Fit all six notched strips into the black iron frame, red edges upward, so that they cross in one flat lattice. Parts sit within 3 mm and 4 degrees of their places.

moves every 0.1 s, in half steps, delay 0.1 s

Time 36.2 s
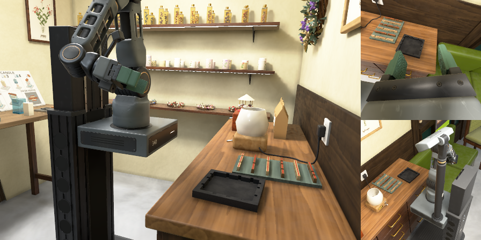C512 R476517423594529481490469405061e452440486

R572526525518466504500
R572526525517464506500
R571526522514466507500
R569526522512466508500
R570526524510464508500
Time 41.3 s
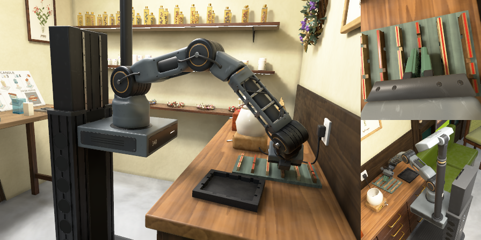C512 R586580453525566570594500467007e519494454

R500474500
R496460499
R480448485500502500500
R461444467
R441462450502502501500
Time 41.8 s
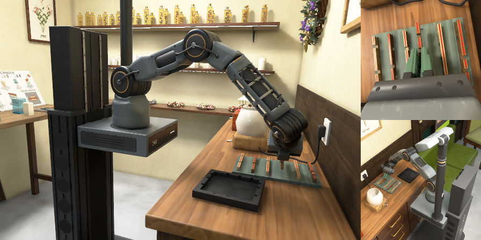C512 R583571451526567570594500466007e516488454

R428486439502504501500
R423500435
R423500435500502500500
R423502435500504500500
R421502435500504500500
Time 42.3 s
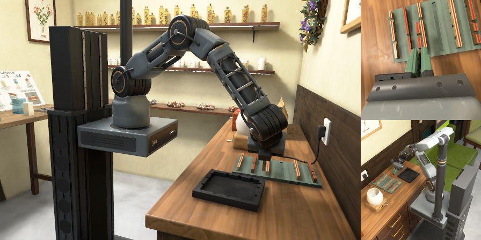C512 R563567435528566570593500463007e505480446

R423500435500504500500
R424502438
R429514442499502502500
R439524449
R464528469500502500500
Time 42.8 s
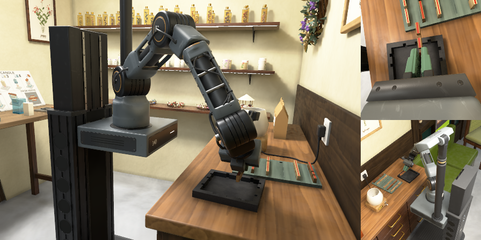C512 R543569418530566569592500460007e494479437

R486528487
R497518497
R500506500
hold
hold
hold
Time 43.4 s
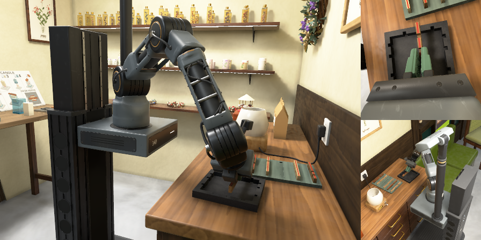C512 R539574415531566569591500459007e492483434

R497504503
R496508505499500502500
R497508503
R499508502
R500510500
R500510500
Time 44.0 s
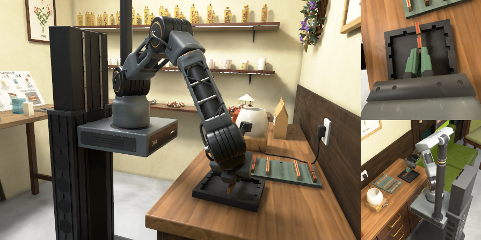C512 R539575416530566569591500459007e492483434

R500512500498500499500
R500512500
R500510500
R500510500
R500512500
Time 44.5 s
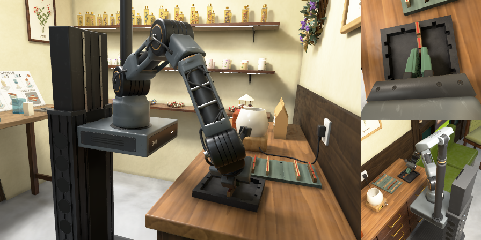C512 R539578416530567568591500459007e493485433

R500512500
hold
R500502500
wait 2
R500502500499500502510
hold
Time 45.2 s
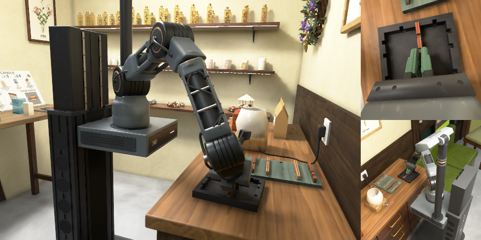C512 R539580416531566568591500459007e493486432

hold
hold
hold
hold
hold
R500496500
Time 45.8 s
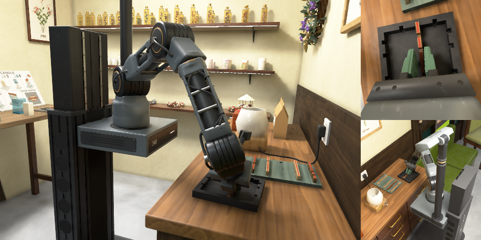C512 R539581416530567568591500459017e493487432

R500488500
R500474500
R502460507500500500510
R508446526500498500500
R517444550
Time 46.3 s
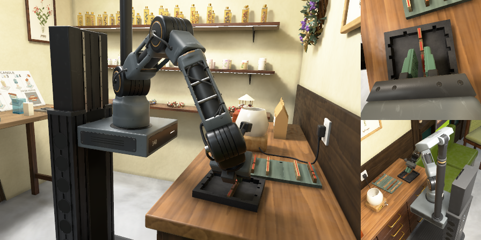C512 R539574418530567568591500459017e493482434

R524464576500496500500
R529488593500494500500
R532498598
R532498598500496500500
R531498600500494500500
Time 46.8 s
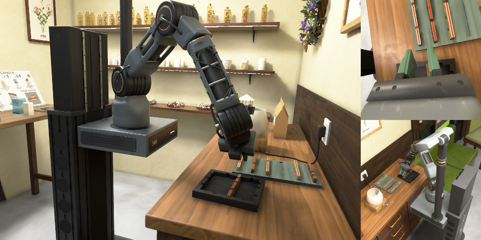C512 R547567440527567569593500463027e496471446

R531502595
R528508590500496500500
R523516576498496499500
R515524548
R506524519
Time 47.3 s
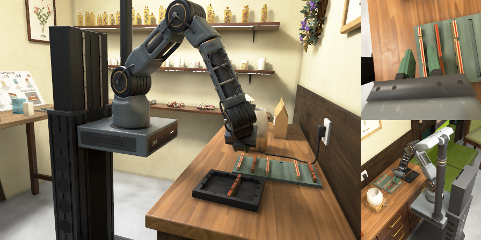C512 R554570464524568569594500467027e503467458

R501514503
hold
hold
R499506502
R499514504500500500491
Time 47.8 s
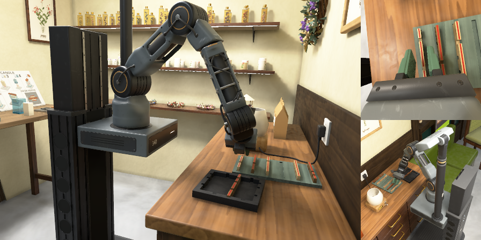C512 R555573465525568569594500467027e505468458

R501522504
R501526503
R499524502
R500518500
R500512500
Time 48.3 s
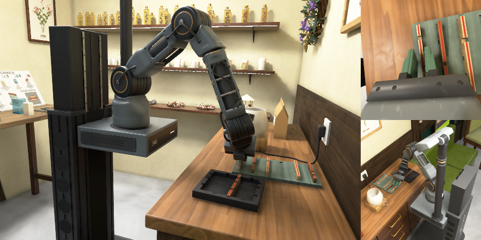C512 R555579466524568569594500467018e507472457

R500508500
R500504500
hold
R500500500497500501482
hold
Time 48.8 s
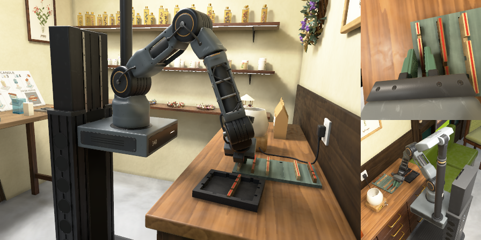C512 R555580466525568569594500467018e508473456

R500500500500500500500
hold
hold
hold
hold
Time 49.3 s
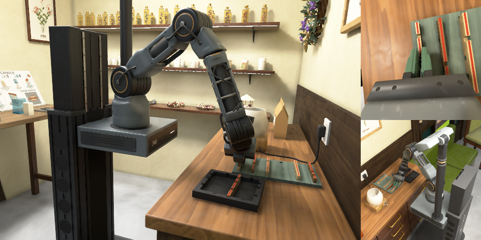C512 R555580466524569569594500467007e508473456

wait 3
R500494500
R500488500
R500474500
R499460497500502500500
R494450485500514500500
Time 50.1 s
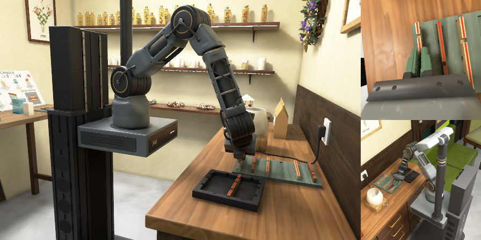C512 R555576466525569569594500466007e507471457

R491452471502526501500
R490466463502532501500
R489484458500534500500
R487494457500536500500
R485500457500536500500
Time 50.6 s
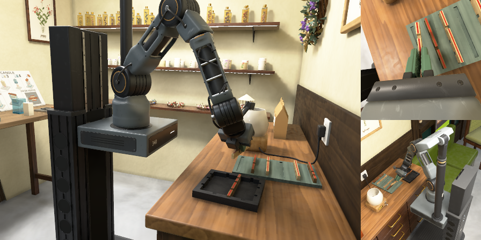C512 R552567457542568560582500443007e498462458

R488500456500536500500
R488500456500536500500
R486500455500536500500
R485500457500536500500
R486500455500536500500
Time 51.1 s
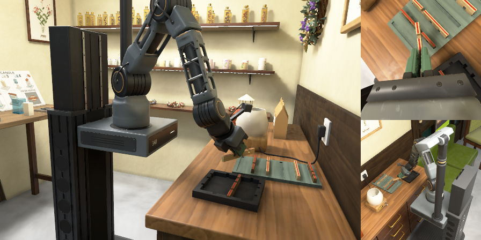C512 R548567445560568543558500418007e491460455

R484502454500536500500
R483500456500536500500
R483500456498536499500
R484500454499536502500
R484500454500536500500
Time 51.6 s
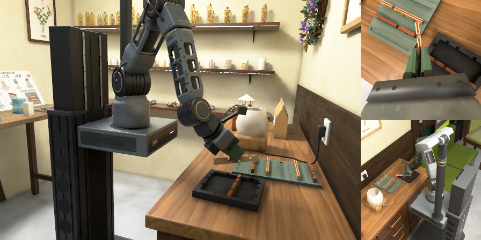C512 R543567433571568520527500404007e486458453

R483500456500536500500
R483500456500536500500
R484500454500536500500
R482500454500536500500
R481500456500536500500
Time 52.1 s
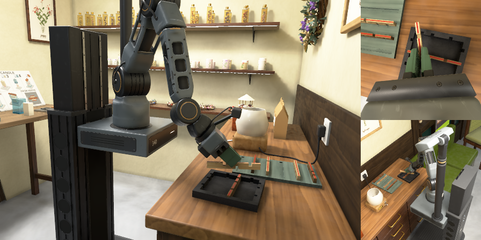C512 R539567421573568495493501400007e483457453

R481502456500536500500
R483512456497536501500
R482522460499532502500
R488526473500522500500
R493528485500512500500
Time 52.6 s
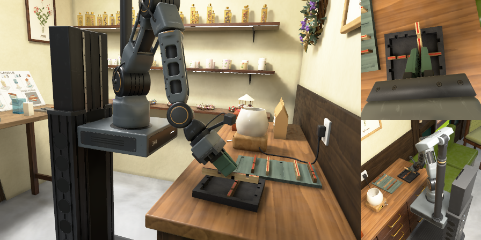C512 R534571409568568473462500407007e483458451

R498518493
hold
hold
hold
R501502503
R502506505499500502500
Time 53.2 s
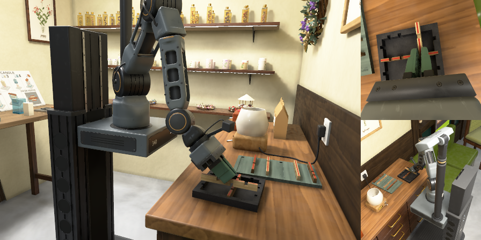C512 R534574408567568470459500409007e484461448

R502510505
R501510503
R500508500
R500510500
R500512500
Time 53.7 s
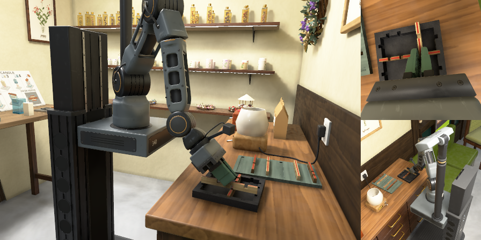C512 R534576409566569470459500409007e486462447

R500512500
R500510500
R500510500
R500512500
R500512500
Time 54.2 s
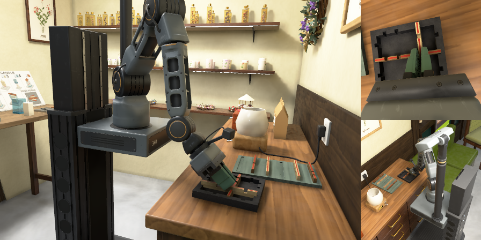C512 R534579409566569470459500409007e487464446

R500510500
hold
hold
R500502500500500500510
hold
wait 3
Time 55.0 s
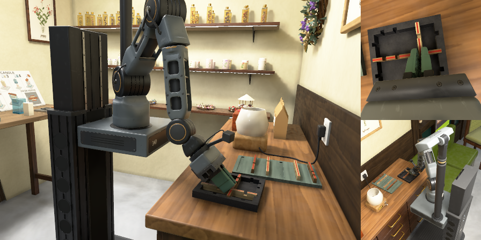C512 R534581409566569470459500409007e488466445

hold
R500498500
R500494500
R500486500
R500472500
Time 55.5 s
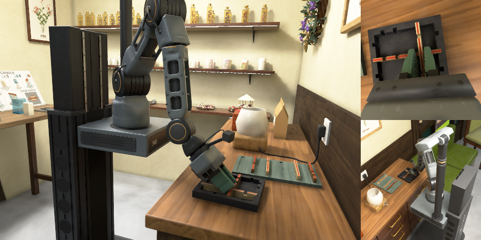C512 R534580409566569470459500409017e487465445

R507458505500496500510
R526446515499486502500
R544448526497476501500
R555468532497468501500
R558490533499464502500
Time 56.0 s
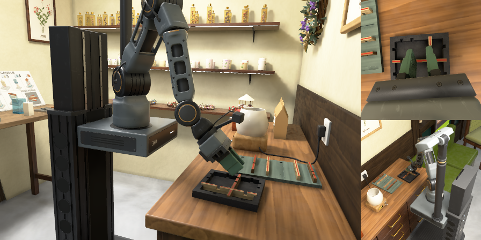C512 R541568413569569478472498404026e485458452

R558498533499462502500
R556500534497462501500
R556500534497462501500
R556500534497464501500
R558498535497464501500
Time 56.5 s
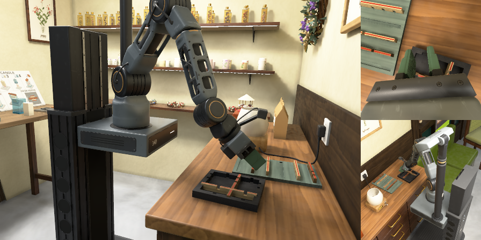C512 R557568421571570502507496400027e491460453

R555498536497462501500
R554498533497462501500
R554500533497462501500
R556500534496464499500
R556500534496464499500
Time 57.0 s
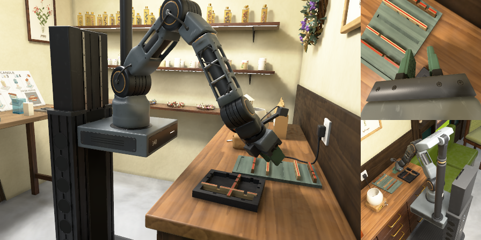C512 R572568430565572524541493409027e499466454

R554498533498462499500
R552498533498462499500
R552500533496464499500
R552500533496464499500
R554498533498462499500
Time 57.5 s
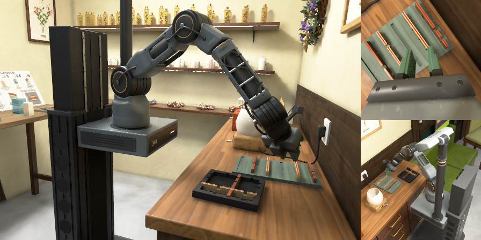C512 R587567439553573543570491429027e508475455

R552498533498464499500
R552500533496464499500
R552502533497464497500
R555508532499468497500
R550516528499474497500
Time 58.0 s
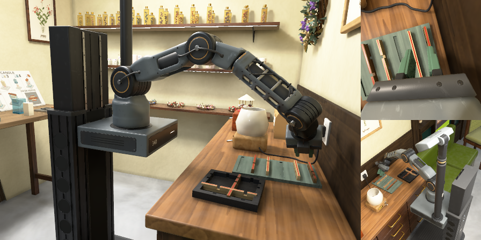C512 R602568448536574557590489458027e518489457

R533524520499484497500
R516524510
R506512502500498500500
R502502501
hold
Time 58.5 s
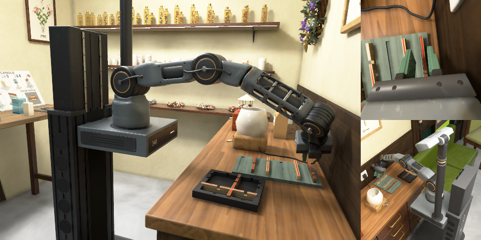C512 R608572451530574560594488468027e524504458

hold
R501506496
R504514495500502500491
R504524495
R502530494498500499500
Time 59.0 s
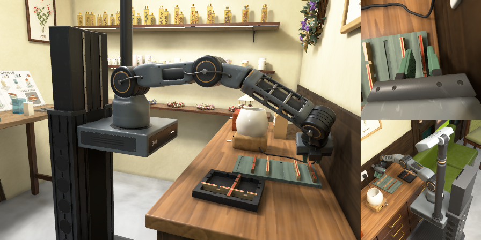C512 R609574451531574560594488467027e524506458

R501526496498500499500
R501520498
R500512500
R500508500
hold
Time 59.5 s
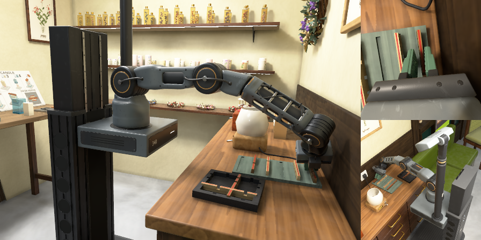C512 R609580450531574559594488467018e525511457

hold
R500500500500500500482
hold
hold
hold
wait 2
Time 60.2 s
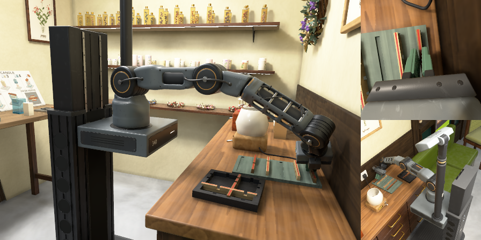C512 R609581450531574559594488467009e525512457

hold
hold
R500496500
R500488500
R498472499
R496458499500504500500
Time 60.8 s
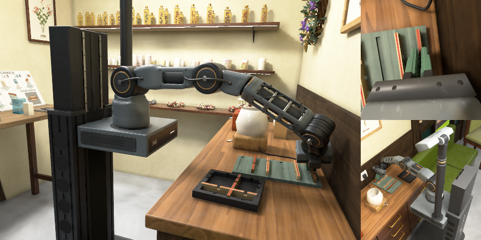C512 R609579450531574559594488467007e525511457

R492450493503516503500
R485456488506528506500
R482470485507534509500
R482482485509534510500
R482492483507534509500
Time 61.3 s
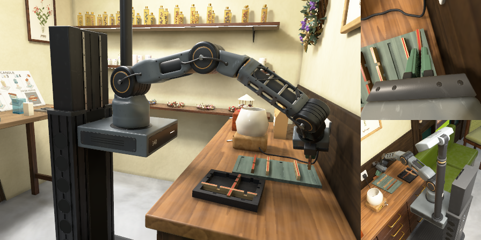C512 R606569448539573556586493450007e521494457

R481496483507534509500
R480498485506536506500
R482500485506536506500
R481500483506534508500
R481500483506534508500
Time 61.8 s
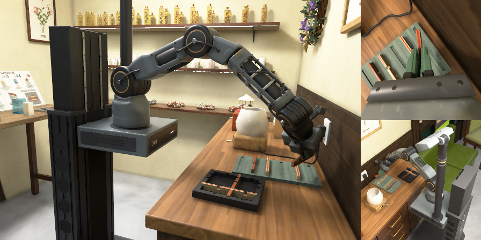C512 R601567444550573547567502426007e516484457

R480500485504536508500
R480500485504536508500
R479500482504536508500
R479500482504536508500
R479502482504536508500
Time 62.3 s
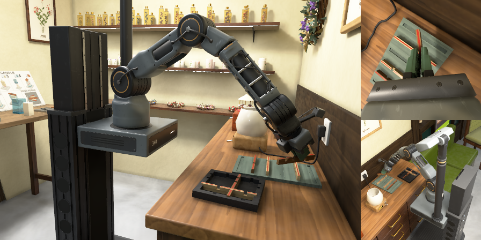C512 R595568439559575530535510407007e511475459

R479502482502536507500
R477500481502536507500
R476500483502536507500
R477500481502536507500
R477502481501536504500
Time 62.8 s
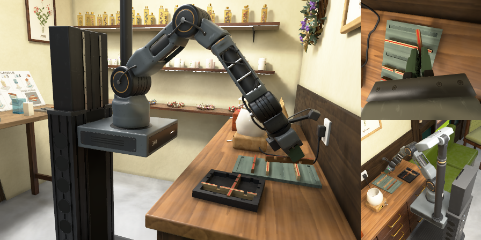C512 R589568435561578511501514401007e507469461

R476502483501536504500
R474500483500536506500
R475500481500536506500
R475500481501536504500
R474502483499536504500
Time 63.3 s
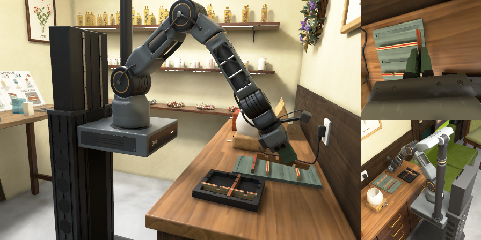C512 R582568429558581491466514407007e505465464

R474502483499536504500
R472500482499536504500
R472500482498536506500
R472502482499536504500
R472502482497536503500
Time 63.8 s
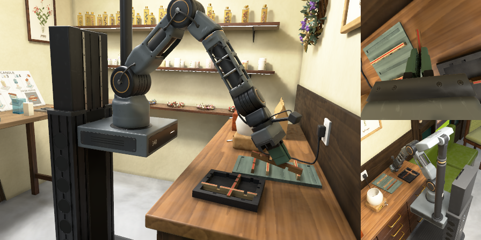C512 R574568424548583472436511424007e503462466

R472502482497536503500
R472500482497536503500
R470500481497538503500
R470500481495538502500
R472500484495536502500
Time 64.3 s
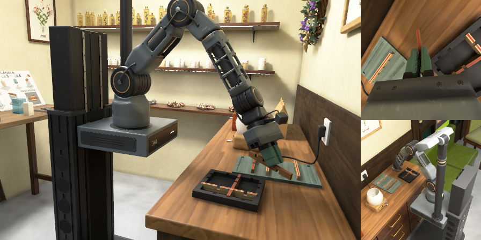C512 R567568419533583455414508450007e503461468

R472500484495536502500
R472500484495536502500
R472500484495536502500
R472500484495536502500
R472500484493536502500
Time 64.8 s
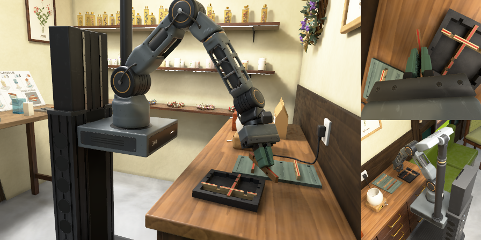C512 R559568415514581442402504482007e504462468

R472500484493536502500
R472500484493536502500
R471502486493536502500
R471506486495536502500
R469512485495536502500
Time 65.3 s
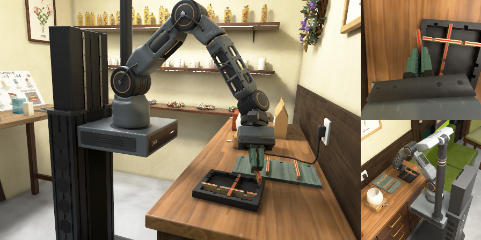C512 R551568411492577436401503516007e507465467

R471518486494532504500
R478524490498522506500
R489526494501512504500
R494518498
R498506499
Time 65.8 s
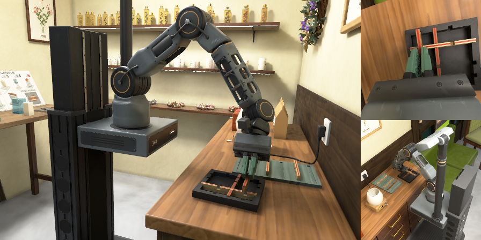C512 R544573408473574438408500540007e511471464

R500498500500500500500
hold
hold
R499502496499500502500
R499504491
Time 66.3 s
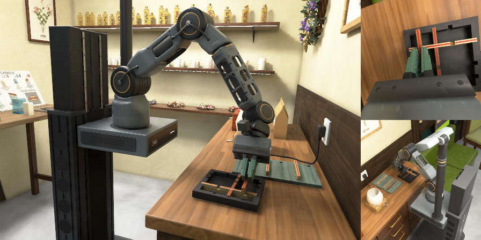C512 R544574408473574439409500540007e511471464

R499506491497500501500
R499506496
R501508498
R500510500
R500512500
